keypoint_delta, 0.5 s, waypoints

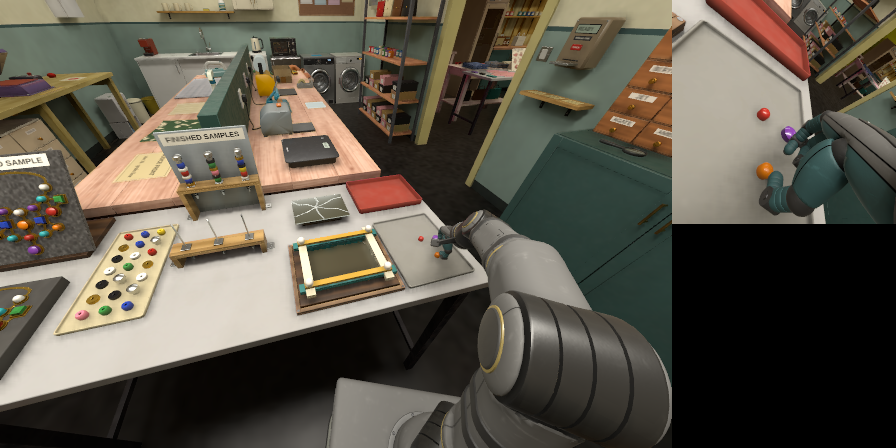R 304 500 429, 0 100 0, 18 0 98, 13, tips 14 21 90, 14 58 91, 6 36 62. Base. Head 8 42. Camera 527, 0 68 74, 100 0 0

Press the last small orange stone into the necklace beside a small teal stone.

R497514498501501501501500501t500500500i500500501m500500500 B500500500
